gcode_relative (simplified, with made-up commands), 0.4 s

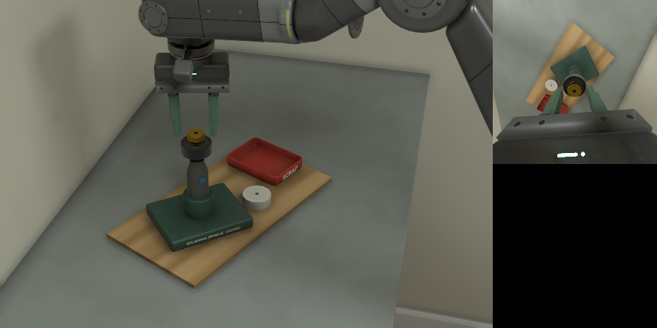R 683 -196 197, 0 0 -100, 97 26 0, 46. Camera 356 798 828, 20 -81 -56, -97 -24 0

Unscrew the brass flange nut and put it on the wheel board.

G91 G1 X0.0 Y0.0 Z-9.1 A0.0 B0.0 C0.0 S5.7
